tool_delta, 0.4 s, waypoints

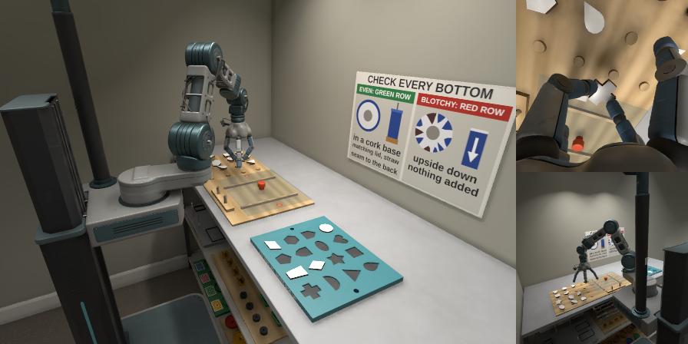R -88 460 1241, 0 100 0, 100 0 5, 26, tips 0 -22 158, 98 0 155, 0 23 158, -97 0 156. Base. Camera 558, -1 40 92, 100 1 0

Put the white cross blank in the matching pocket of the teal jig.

R357534497501499491485t500511495i500500500m500483492r500500500
